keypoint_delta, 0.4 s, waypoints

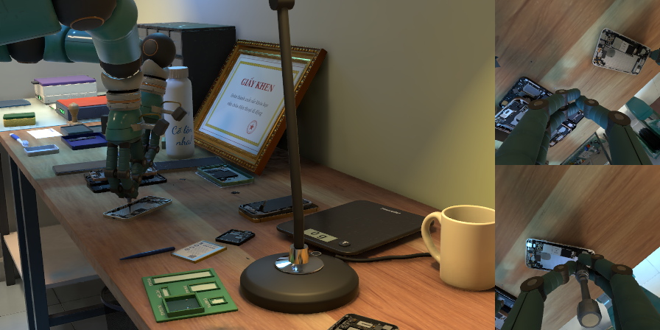R -219 339 1181, 0 100 0, -32 0 -95, 3, tips 0 -9 145, 12 9 146, -12 13 145. L -231 335 1341, -20 95 -23, -33 -29 -90, 0, tips 0 6 145, 12 -4 146, -12 -3 146. Base. Camera 391, -1 25 97, 100 2 0

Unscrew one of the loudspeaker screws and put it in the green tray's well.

R500494500499501495502501504t500514493i500496498m500482492 L500500500t500498499i500502499m500502500 B500500500
